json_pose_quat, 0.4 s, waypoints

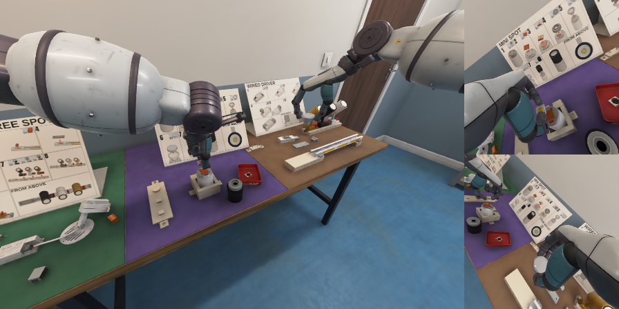R 800 -404 1035, 0 -1 -100, 72 70 -1, 41, tips 22 27 153, 33 89 154, 9 89 154. L 728 5 921, 0 0 -100, -94 -35 0, 8, tips 24 -37 134, 26 -76 135, 9 -55 82. Base. Camera 262 -16 1260, 82 -15 -56, -18 -98 0
{"right": {"position": [0.800, -0.404, 1.035], "rotation": [0.001, -0.389, -0.921, 0.003], "gripper": 0.041, "thumb": [0.022, 0.027, 0.153], "index": [0.033, 0.089, 0.154], "middle": [0.009, 0.089, 0.154]}, "left": {"position": [0.728, 0.005, 0.921], "rotation": [0.001, -0.822, 0.569, 0.002], "gripper": 0.008, "thumb": [0.024, -0.037, 0.134], "index": [0.026, -0.076, 0.135], "middle": [0.009, -0.055, 0.082]}, "base": [0.000, 0.000, 0.000]}

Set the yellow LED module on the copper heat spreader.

{"right": {"position": [0.800, -0.403, 1.035], "gripper": 0.027, "thumb": [0.023, 0.037, 0.151], "index": [0.033, 0.083, 0.153], "middle": [0.009, 0.084, 0.152]}, "left": {"position": [0.729, 0.001, 0.917], "rotation": [0.001, -0.822, 0.569, -0.001], "gripper": 0.000, "thumb": [0.025, -0.040, 0.132], "index": [0.027, -0.072, 0.134], "middle": [0.009, -0.054, 0.082]}}
